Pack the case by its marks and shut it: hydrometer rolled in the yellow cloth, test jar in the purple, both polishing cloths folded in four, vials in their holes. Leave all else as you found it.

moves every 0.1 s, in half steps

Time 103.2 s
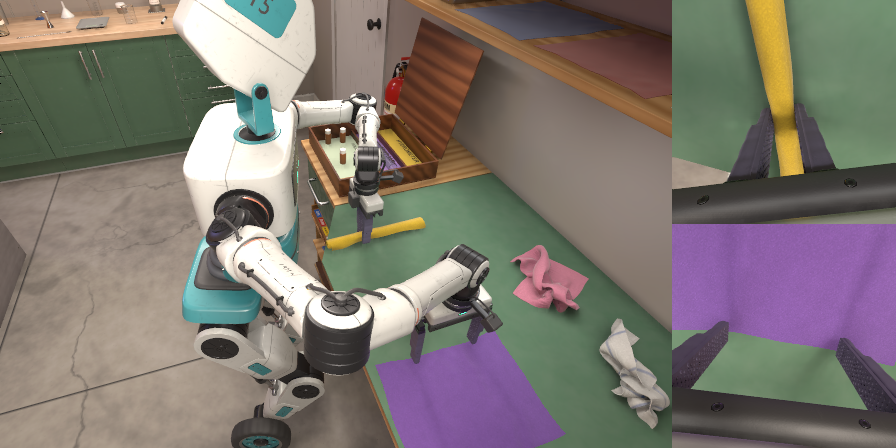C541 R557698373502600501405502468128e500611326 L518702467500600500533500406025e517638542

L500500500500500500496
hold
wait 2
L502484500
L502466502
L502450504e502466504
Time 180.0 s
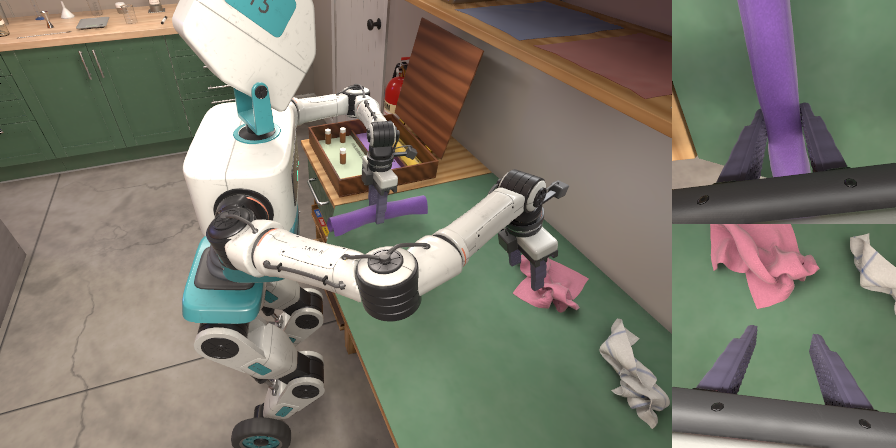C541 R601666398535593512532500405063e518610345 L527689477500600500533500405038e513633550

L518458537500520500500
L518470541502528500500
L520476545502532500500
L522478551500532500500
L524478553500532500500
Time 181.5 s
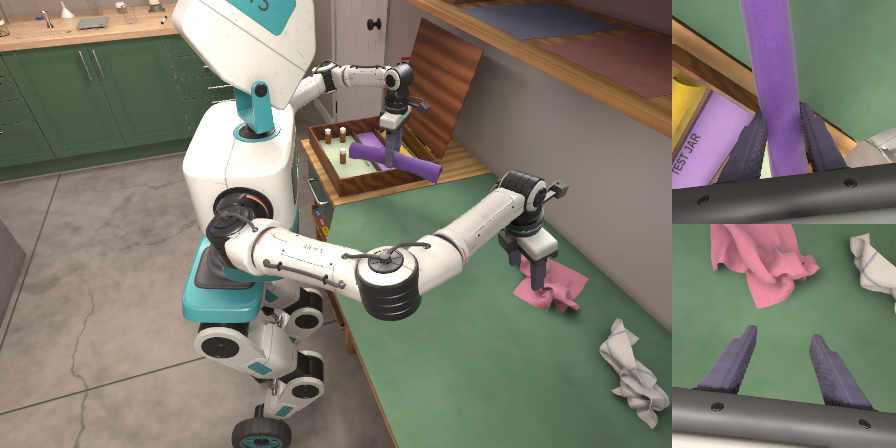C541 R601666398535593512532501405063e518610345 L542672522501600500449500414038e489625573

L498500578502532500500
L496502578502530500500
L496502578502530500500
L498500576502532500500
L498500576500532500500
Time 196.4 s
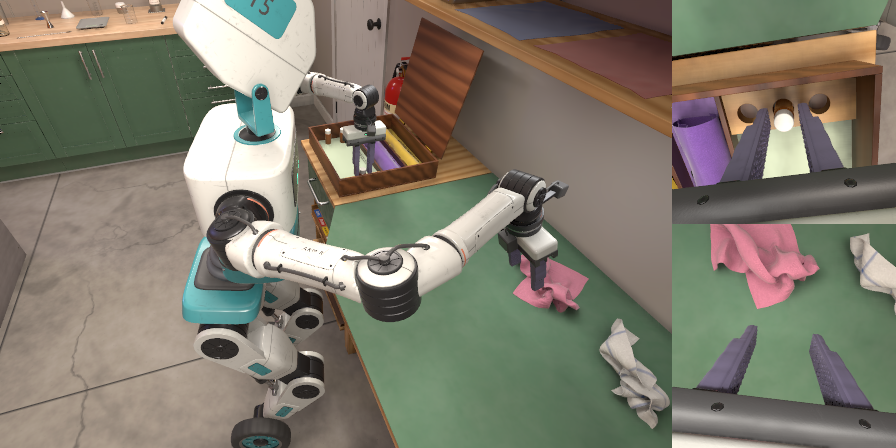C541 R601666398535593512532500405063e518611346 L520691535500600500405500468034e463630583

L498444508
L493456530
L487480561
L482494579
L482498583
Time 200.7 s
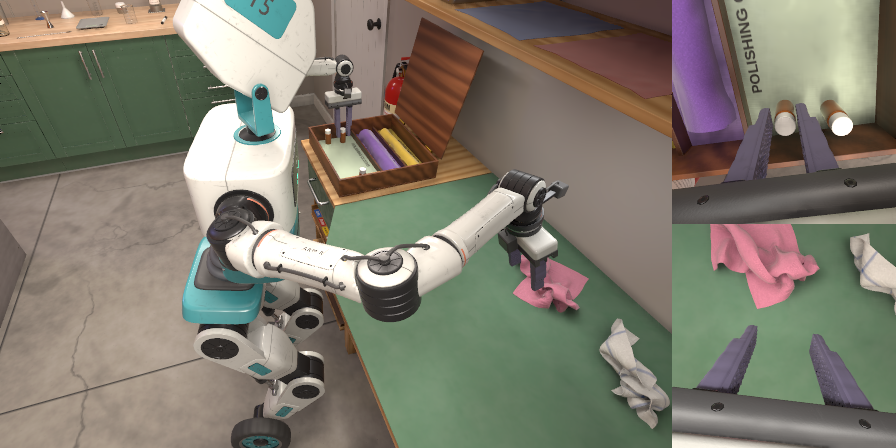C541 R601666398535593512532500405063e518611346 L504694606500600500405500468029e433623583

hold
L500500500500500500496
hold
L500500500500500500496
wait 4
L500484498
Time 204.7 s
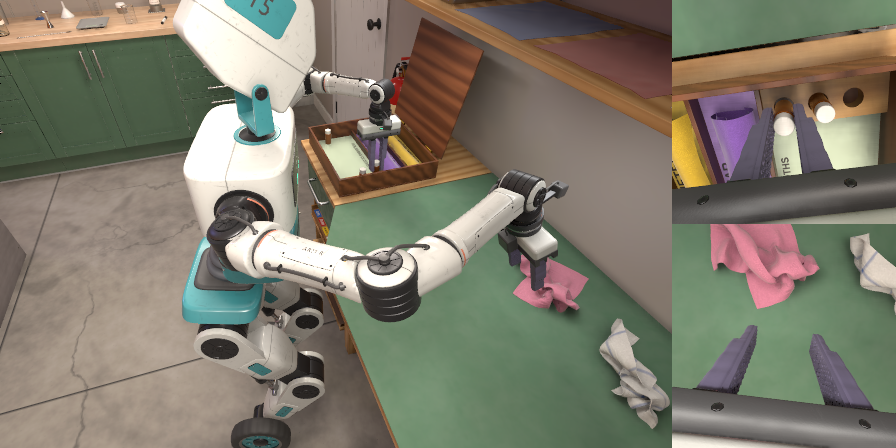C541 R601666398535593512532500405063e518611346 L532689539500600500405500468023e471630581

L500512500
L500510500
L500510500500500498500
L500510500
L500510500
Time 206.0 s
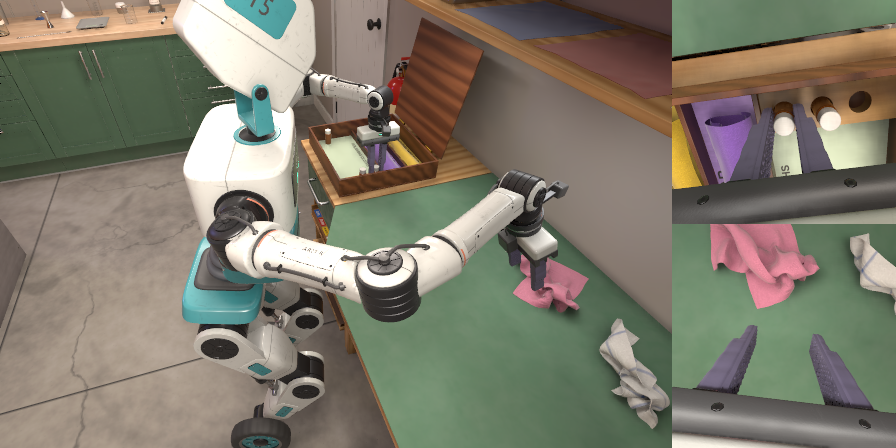C541 R601666398535593512532500405063e518611346 L531694539500600500405500468023e470631582

hold
hold
hold
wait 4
L500494500
L500476500
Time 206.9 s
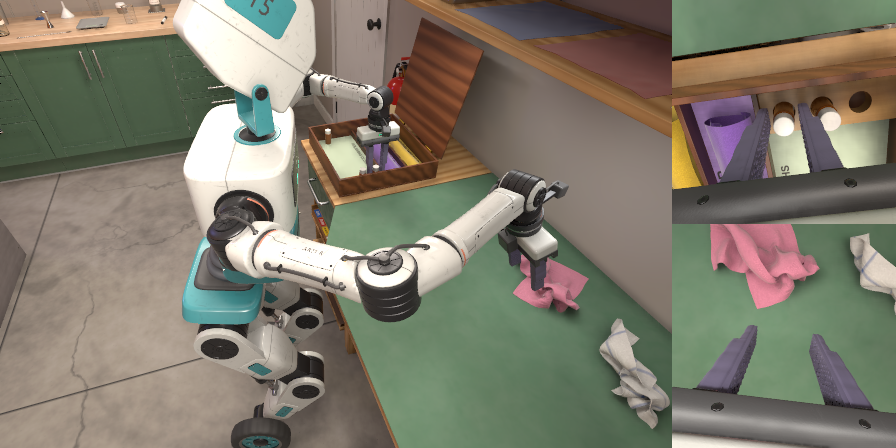C541 R601666398535593512532500405063e518611346 L531694539500600500405500468034e470631582

L498458502
L494450508
L485454523500500502500
L470474547
L457492568
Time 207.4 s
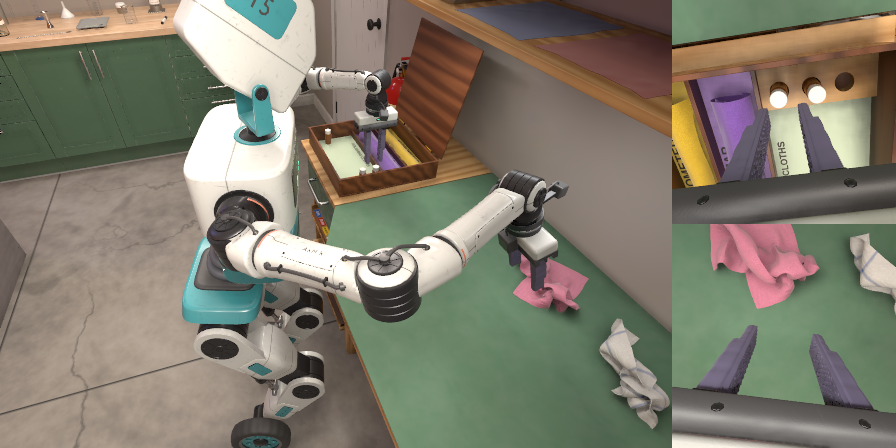C541 R602666398535593512532501405063e518611346 L528683544500600500405500468034e465629583

L451498574
L453498574
L453498574
L451498574500500500503
L451498574
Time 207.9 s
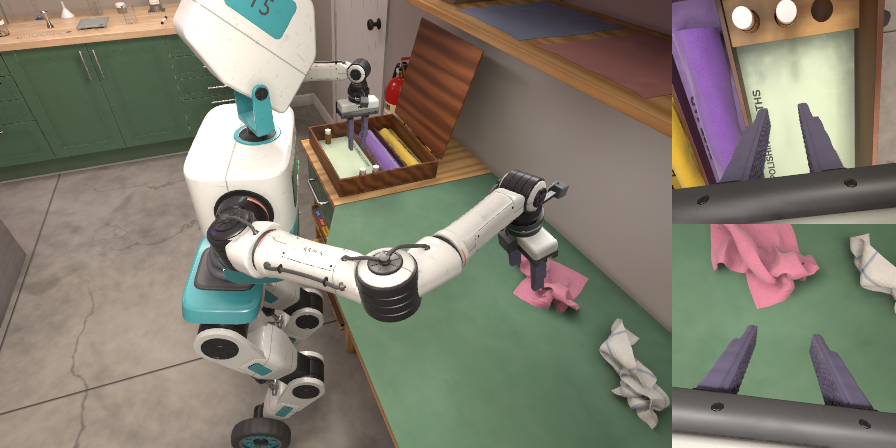C541 R601666398535593512532501405063e518611346 L515683565500600500405500468034e443625584

L453498574
L453498574e444496491
L453498574
L453498574
L451498574
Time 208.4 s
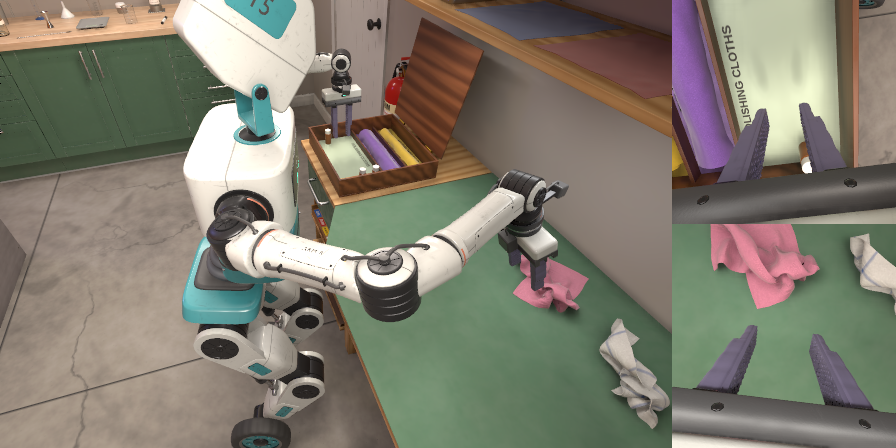C541 R601666398535593512532501405063e518611346 L501682585500600499405500468037e427623581

L453498574
L455498570
L463500558
L472504543
L485514525
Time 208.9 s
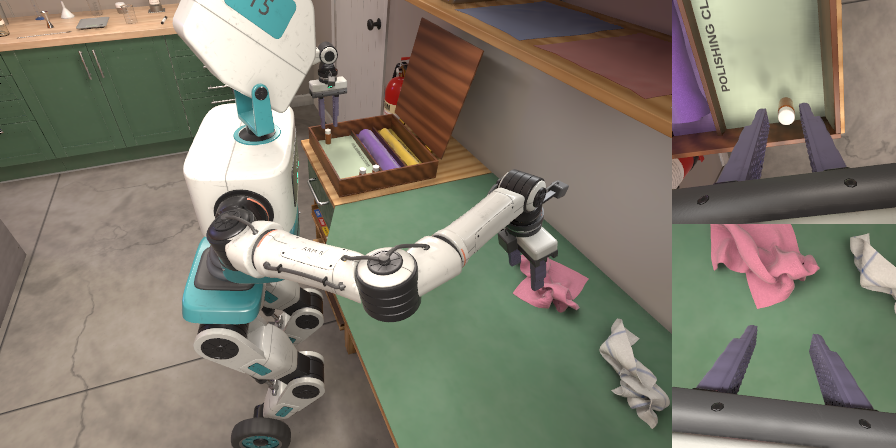C541 R601666398535593512532501405063e518611346 L490682602500600499405500468037e419621578

L494520510
L498512502
hold
L500500500
Le498510500
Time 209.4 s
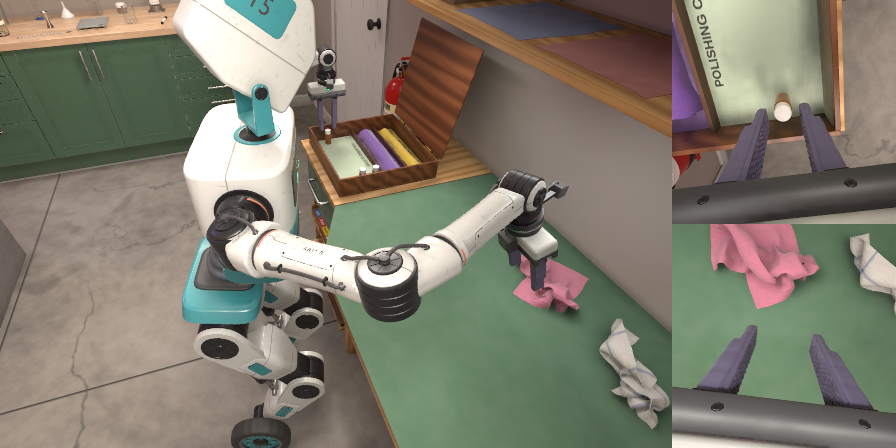C541 R601666398535593512532500405063e518611346 L490685603500600500405500468037e419621578

hold
hold
hold
L500506500
L502514500
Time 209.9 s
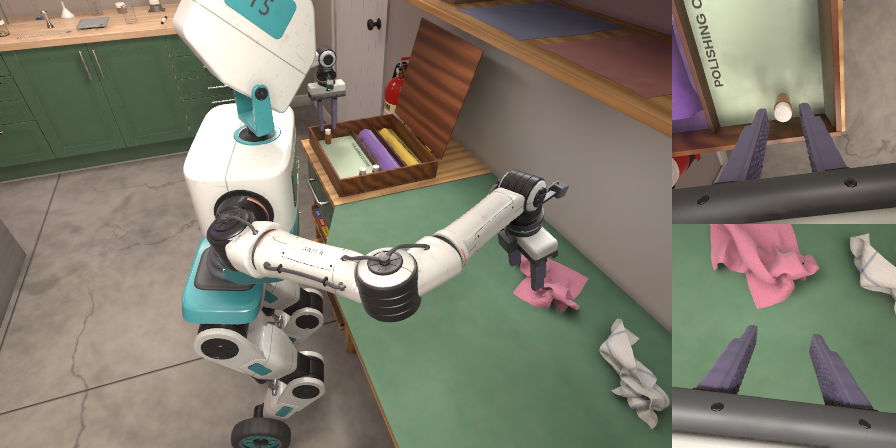C541 R601666398535593512532500405063e518611346 L490686603500600500405500468037e419622578

L502522500
L502528500
L500532500
L500530500502500500500
L500522500
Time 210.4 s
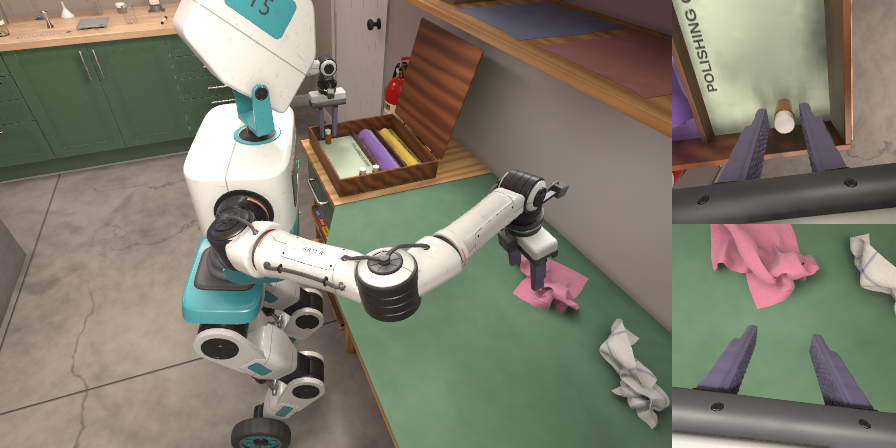C541 R601666398535593512532500405063e518611346 L490693603500600500405500468037e419622578

L498514500
L500506500
L500502500
hold
hold
L500500500500500500496
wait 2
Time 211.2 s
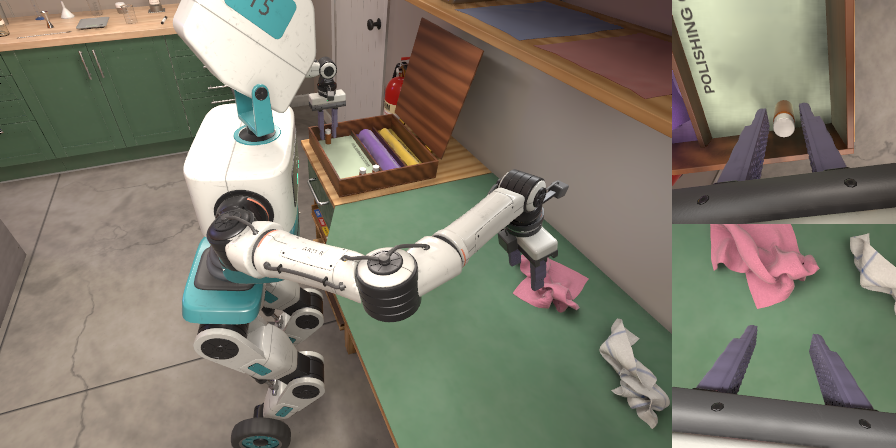C541 R601666398535593512532500405063e518611346 L490695603500600501405500468036e419622578

hold
L500500500500500500496
hold
L500500500500500500496
hold
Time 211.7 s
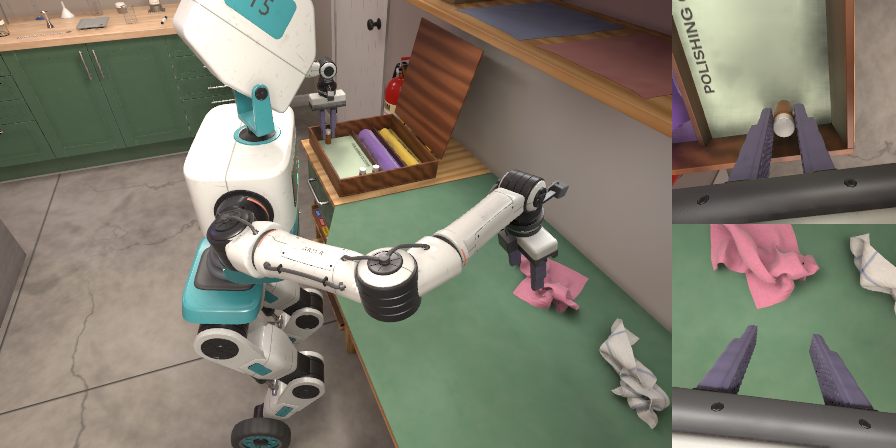C541 R601666398535593512532500405063e518611346 L490695603500600501405500468025e419622578

L500500500500500500496
hold
L500500500500500500496
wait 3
L500484498
L500468496498500500500
L501460488
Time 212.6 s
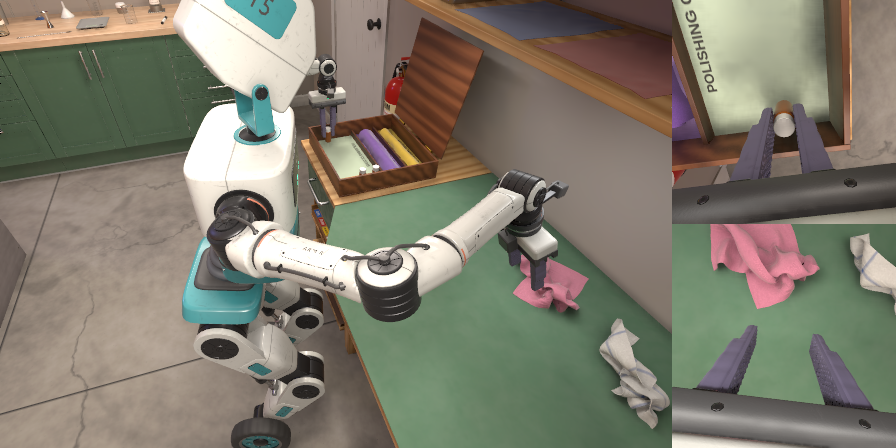C541 R601666398535593512532500405063e518611346 L490691603500600500405500468023e419621578

L505462478
L510474457
L515488439
L517498431
L517500429e508508504
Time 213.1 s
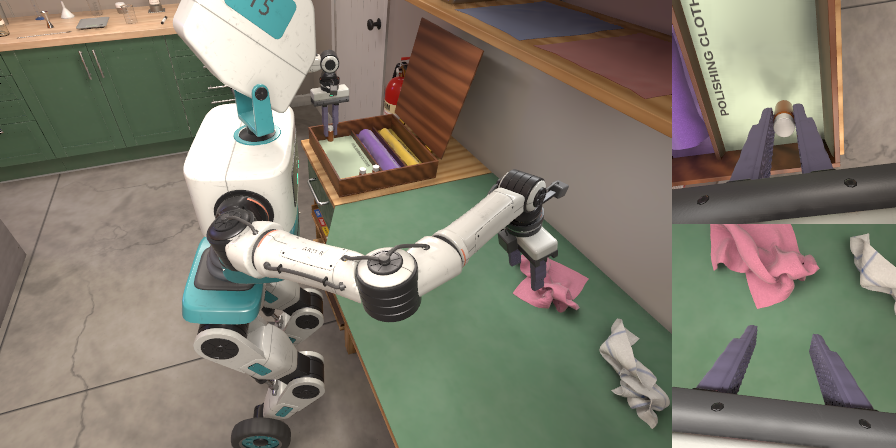C541 R601666398535593512532500405063e518611346 L493686590500600500405500468023e419621578

L519500427
L519500427
L519500429
L519500429
L517500427
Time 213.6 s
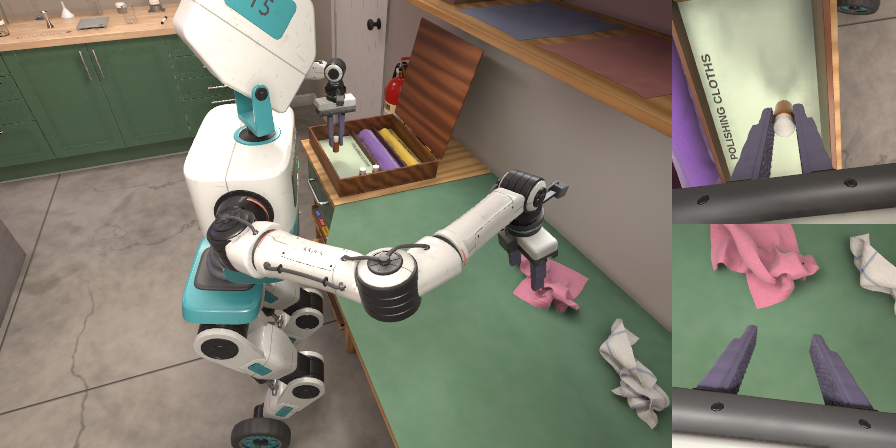C541 R601666398535593512532500405063e518611346 L498686573500600500405500468023e424622580

L517500427
L519500429
L519500429
L519500429
L521500429
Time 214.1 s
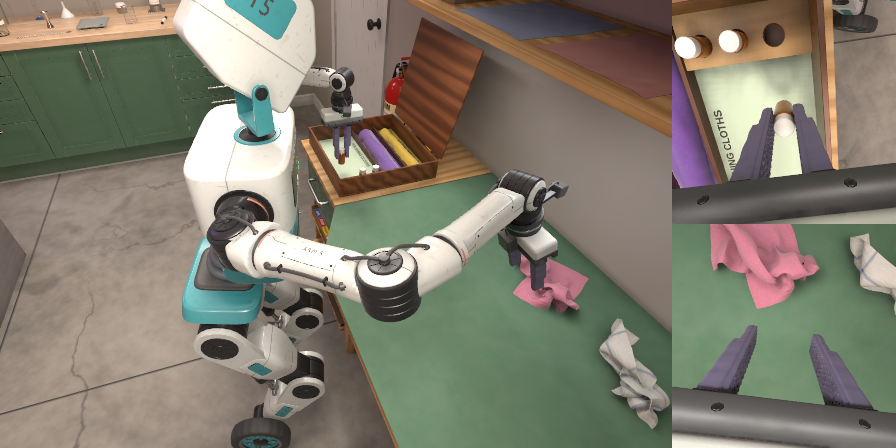C541 R601666398535593512532500405063e518611346 L503686551500600500405500468023e436624583

L523500431
L523502433
L519504443
L514504455
L511510469
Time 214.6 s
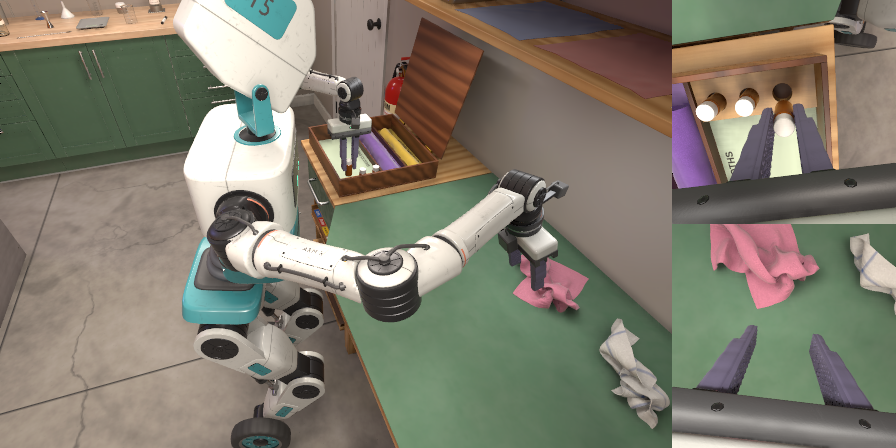C541 R601666398535593512532500405063e518611346 L508686535500600500405500468023e454627584

L507516480
L503512488
hold
hold
hold
L500502502
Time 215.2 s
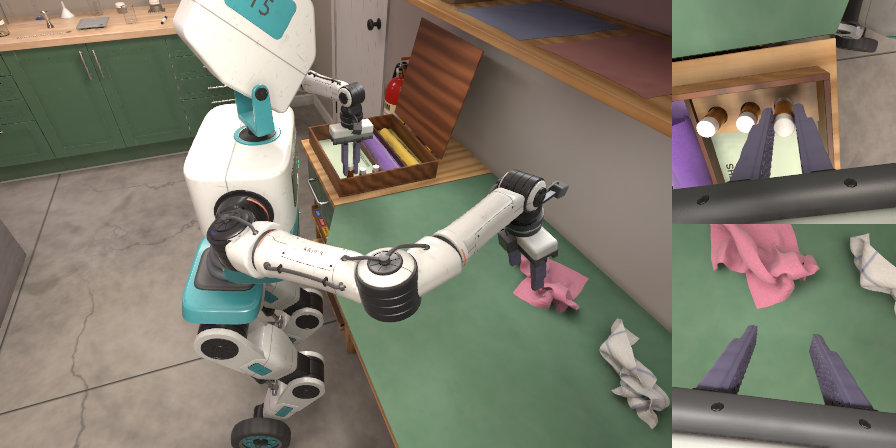C541 R601666398535593512532500405063e518611346 L510689531500600500405500468023e457628584

L500506502
L498510502
L498512500
L500510500
L500510500
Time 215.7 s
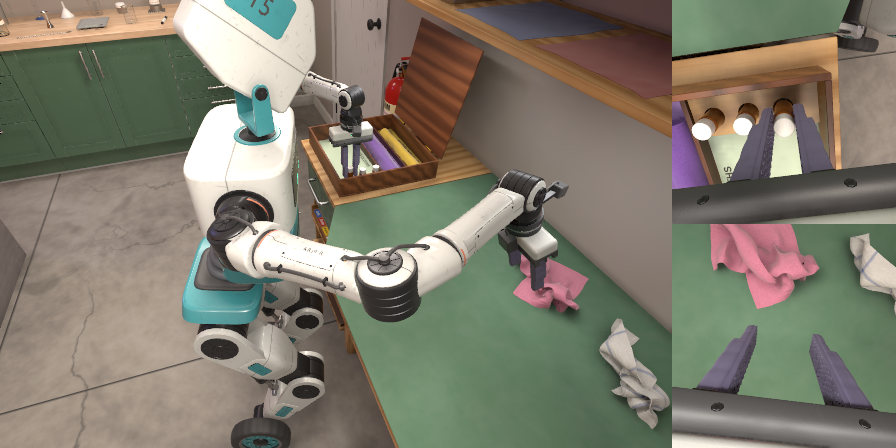C541 R601666398535593512532500405063e518611346 L509691532500600500405500468023e456628584

L500512500500500498500
L500512500
L500510500
L500510500
L500510500
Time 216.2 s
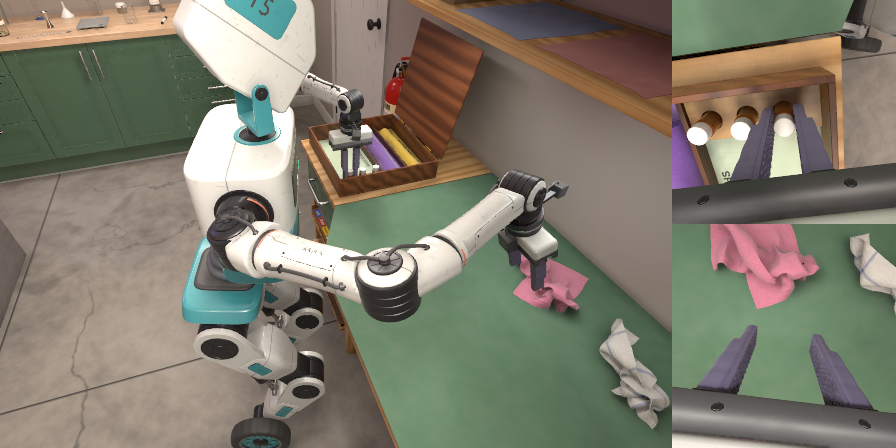C541 R601666398535593512532500405063e518611346 L509694532500600500405500468023e455629584

L500506500
L500502500
hold
hold
L500502500500500500511
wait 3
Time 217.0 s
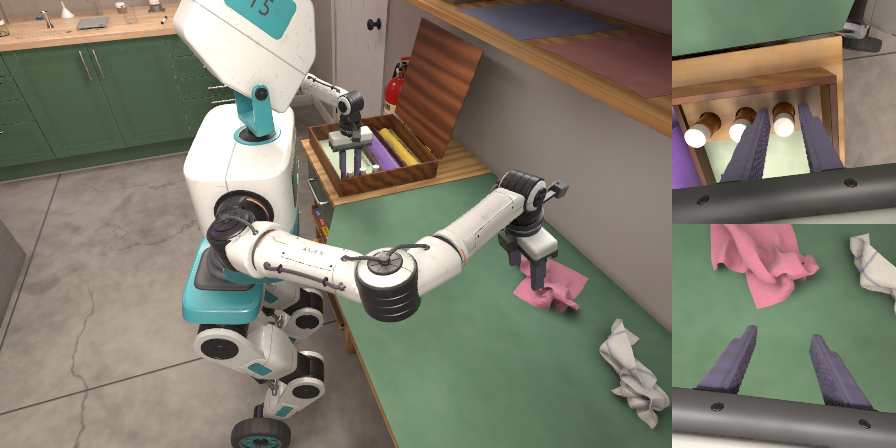C541 R601666398535593512532500405063e518611346 L509695532500600500405500468034e455629584

hold
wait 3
L500490500
L500466500
L500446500502500502500
L500438500
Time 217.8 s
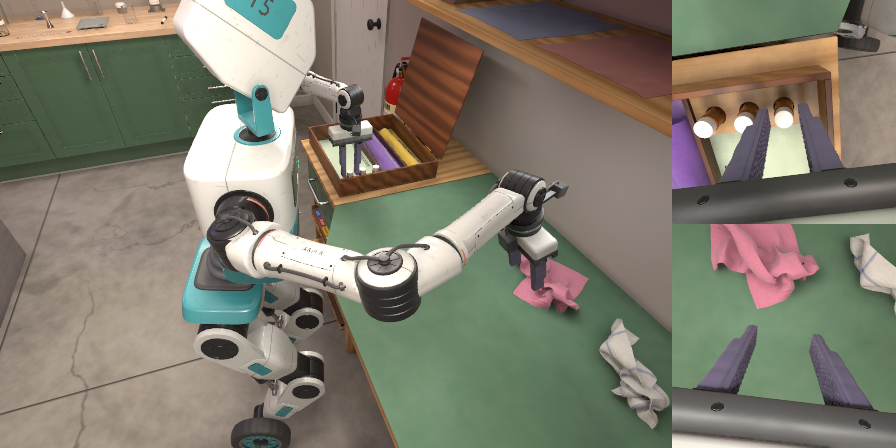C541 R601666398535593512532500405063e518611346 L509688532500600500405500468034e456628584

L500448500
L500474500
hold
L500500500
hold
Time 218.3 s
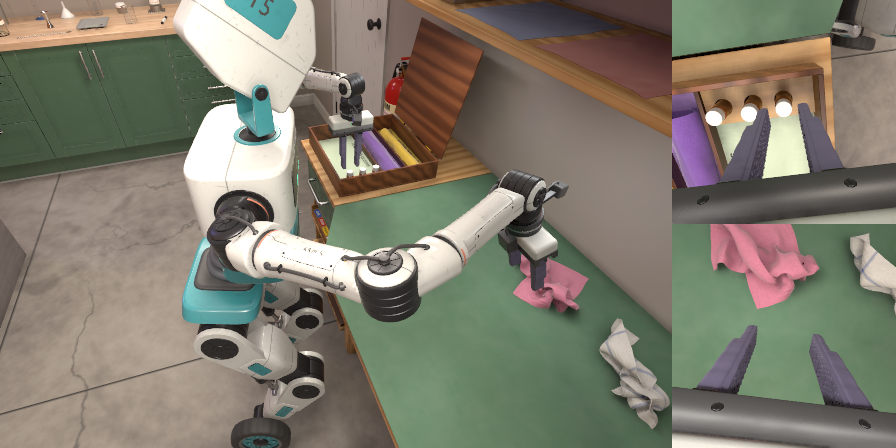C541 R601666398535593512532500405063e518611346 L509682532500600501405500468034e458628584

R502502502 L506498496500498498500
R506508506500502500500 L519492485500494496500e526496497
R511516512498506502495 L533484472500488494500e548496494
R513522515498510502500 L544478464502484492500e566500489
R515526519500510504490 L552476456502480492500e579500482
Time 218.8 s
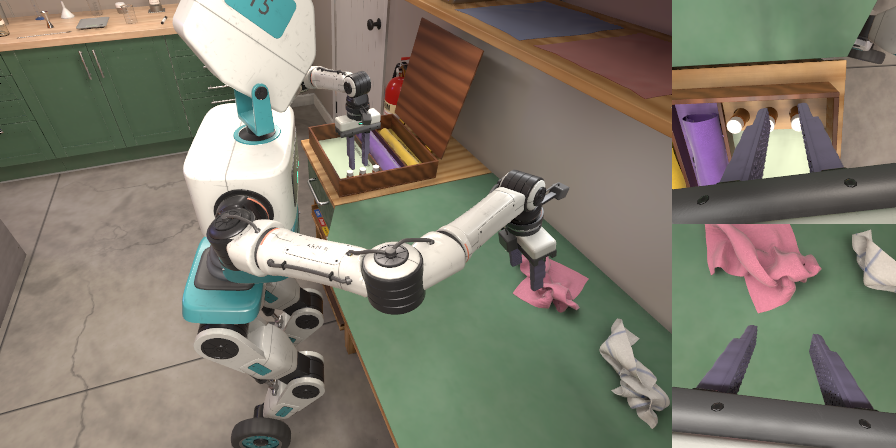C541 R604670401534593510527500404062e520611349 L517678525505600502409505459034e467627582

R519524519500512504500 L558478447500478490500
R521526521500512502494 L561484443496476490500
R519530523498512502500 L563492443492476490500
R519530523498512504495 L561500441487474489500
R519528523500512504500 L561504439487474489500
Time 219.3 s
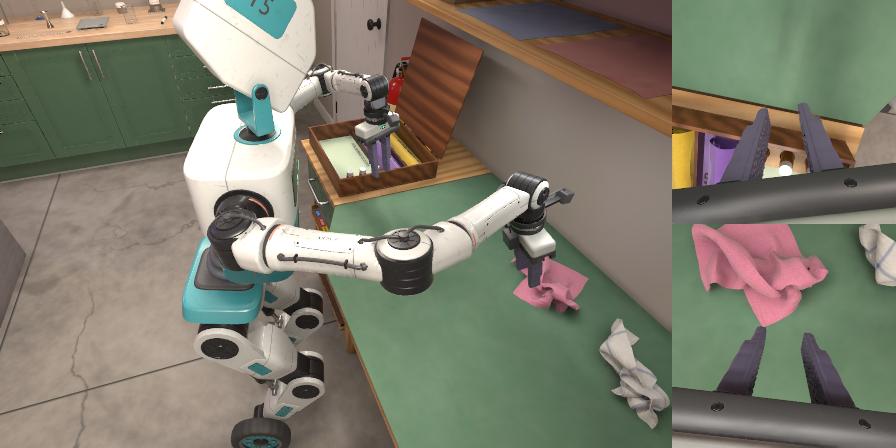C541 R609677407531595505516500401043e526614360 L534675509514599497422509438034e487628575

R519528523500512502496 L561504439487474489500
R519528521500512502500 L561506439487474489500
R517528521498512502495 L561506439487474489497e544502466
R517526519498512502500 L561504439487474489500
R517526517500512504496 L563502439487474489500
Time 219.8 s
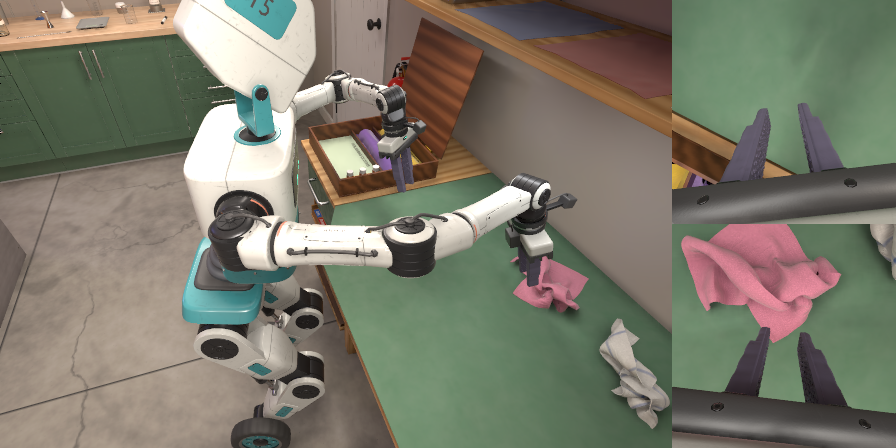C541 R614685413529596501504500400029e530619372 L551676493525597491441508420034e501629565

R515530515500510502500 L561504441488474491500
R515534515500508500500 L561504441487474489500
R515538511500504500500 L563504441487474489500
R510538508 L559504443487474489500
R508536504 L552504452490478490500
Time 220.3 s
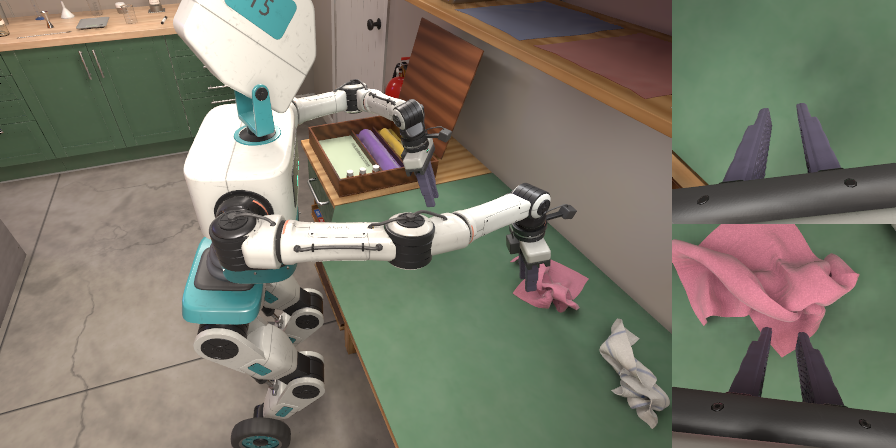C541 R617695416528596500499500400030e531625382 L568677477536593488463503407031e512632552

R506528502 L542502460492482492500
R504520502 L531502471494486494500
R504512502 L519502481496492494500
L510500492
R500502500
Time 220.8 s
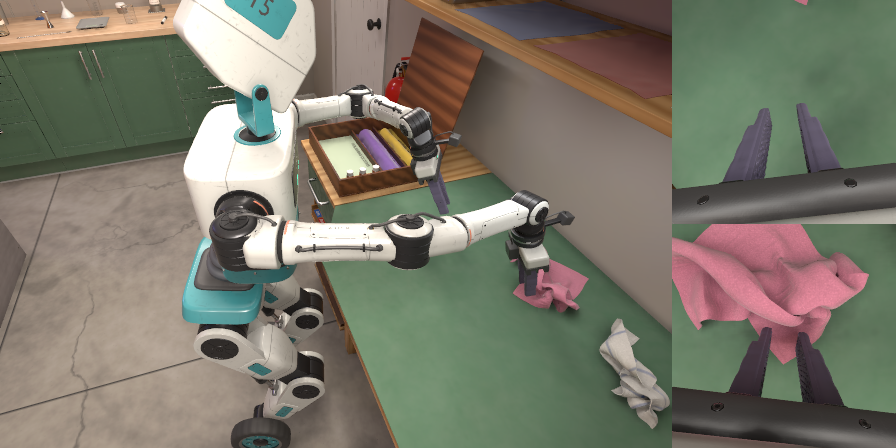C541 R618699417528596500500500400030e531628385 L574678471540591488472500404031e516633546

L500498500498500500500
hold
L500500500500500500500
R498502500
R496506500
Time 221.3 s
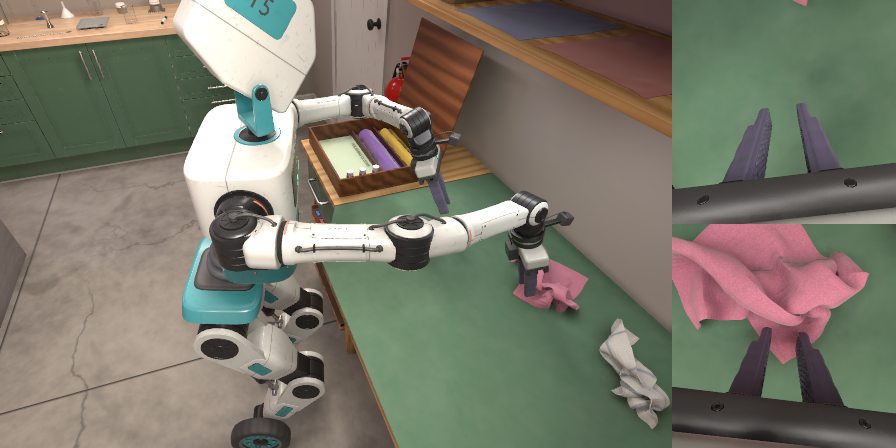C541 R618699416528596500500500400030e531628384 L574678471540591488472500404031e516633546

R494510500
R494512500
R496512500500502502500
R498506500
hold
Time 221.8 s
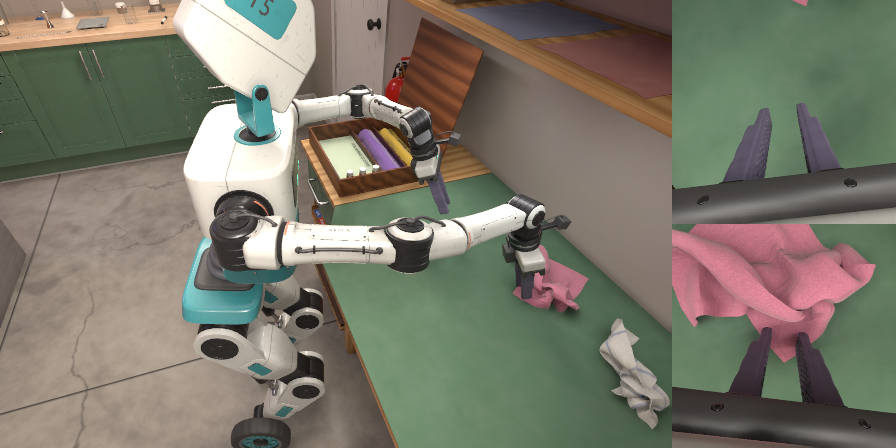C541 R617702417527596500499500400030e531629384 L574678471541591488472500404031e516633546

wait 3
R500504498
hold
R500504500
R500506500
R500508500
R500508500498500500496
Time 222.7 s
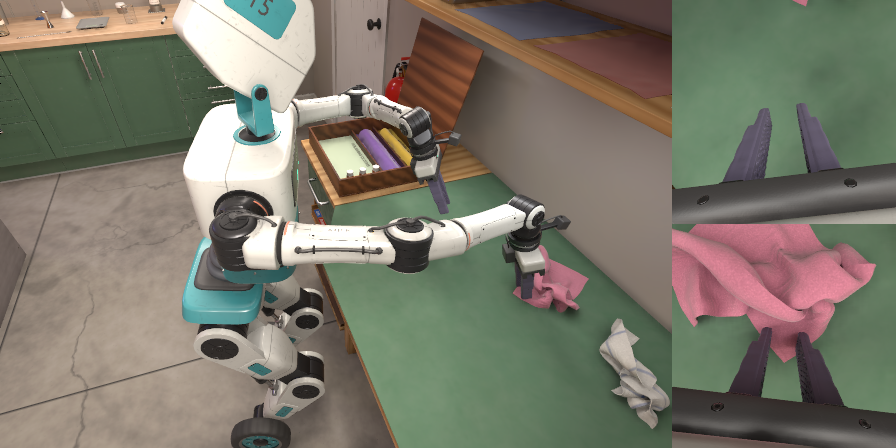C541 R617702417527596500499500400030e531629384 L574678471541591488472500404031e516633546

R500510500
hold
hold
R498510498500500500495
hold
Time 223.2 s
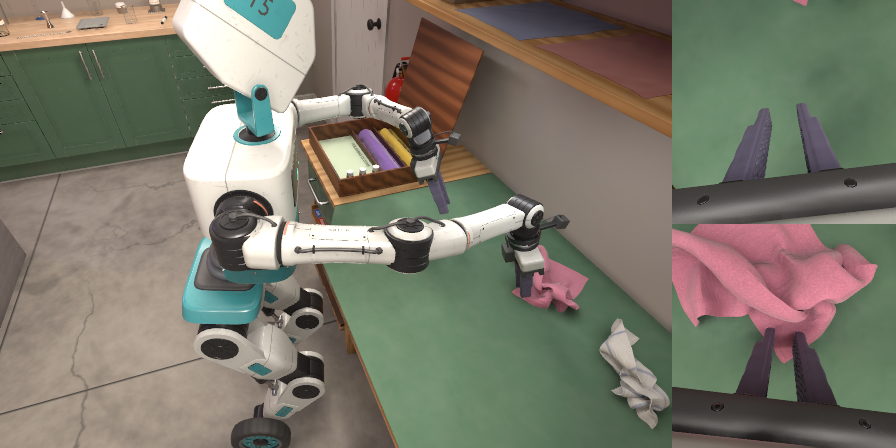C541 R617702417528596500499500400022e531629384 L574678471541591488472500404031e516633546

hold
hold
R500512496500500502495
hold
hold
hold
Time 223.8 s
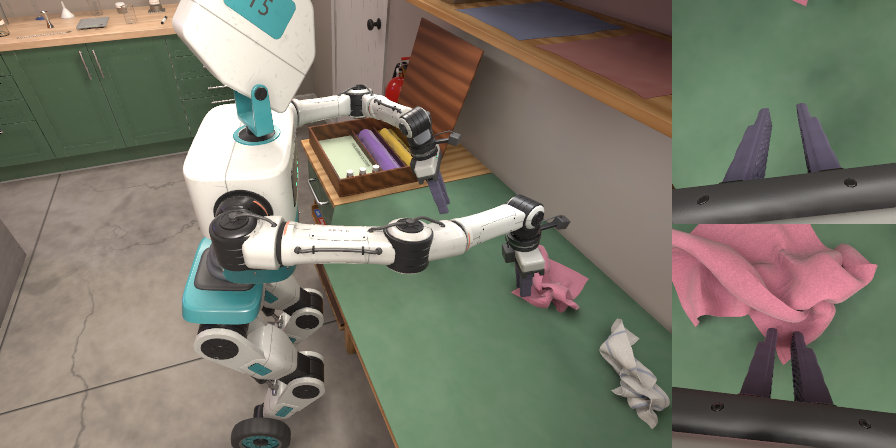C541 R617702417528596500499501400018e531629384 L574678471541591488472500404031e516633546

R500512496498500502495
hold
hold
hold
R498512498500500500496
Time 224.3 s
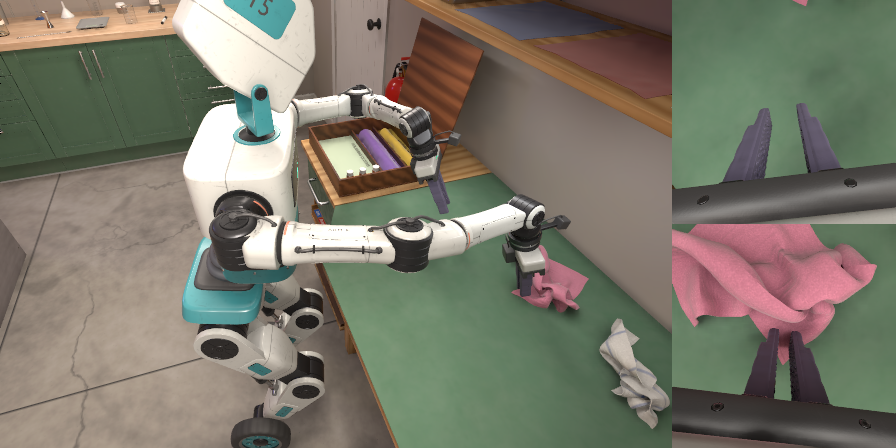C541 R617702417527596500499500400013e531629384 L574678471541591488472500404031e516633546

R498510498
hold
hold
R500510498498500502497
hold
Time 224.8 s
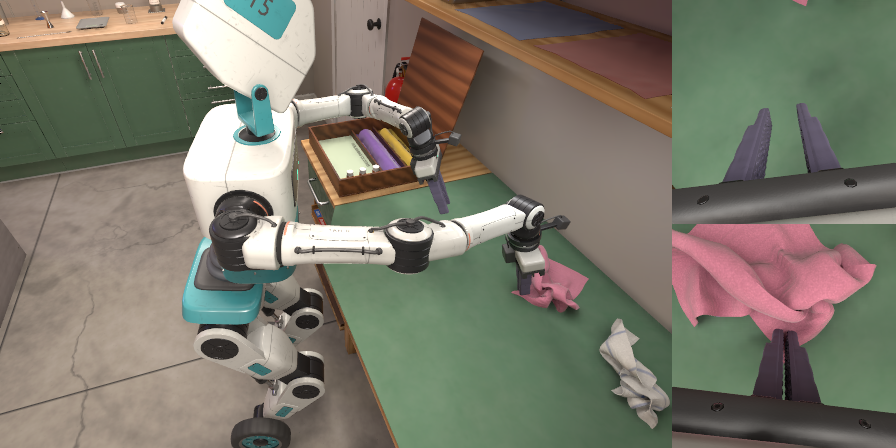C541 R617702417527596500499500400004e531629384 L574678471541591488472500404031e516633546

hold
R498510498500500500500
R498510498500500500495
hold
hold
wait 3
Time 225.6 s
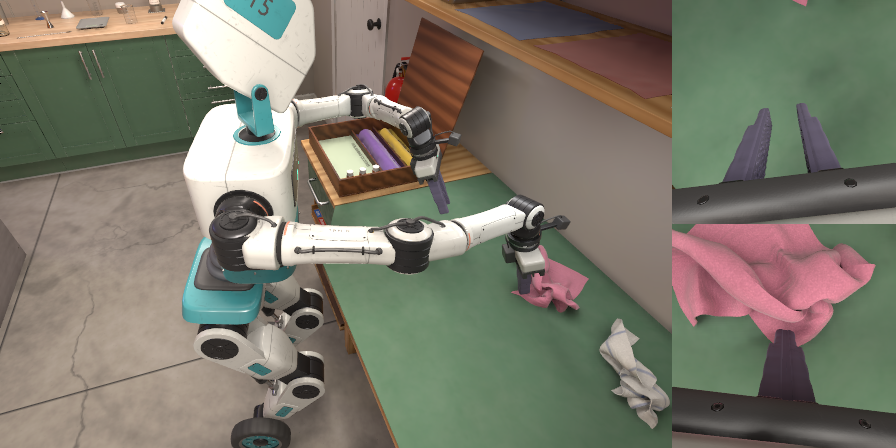C541 R617702416528596500499500400000e531629383 L574678471541591488472500404031e516633546

R500512500
hold
hold
hold
R498510500
hold
